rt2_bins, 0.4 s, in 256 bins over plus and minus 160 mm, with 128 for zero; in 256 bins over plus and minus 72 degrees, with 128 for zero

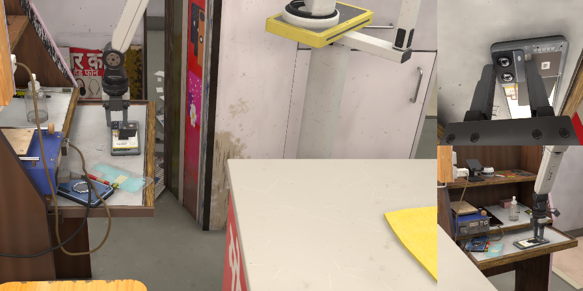R 430 -349 22, -1 -1 -100, -75 66 0, 31. Camera 1336 716 798, -67 -53 -52, -65 76 5

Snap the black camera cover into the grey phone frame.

0 128 128 128 128 128 128 24
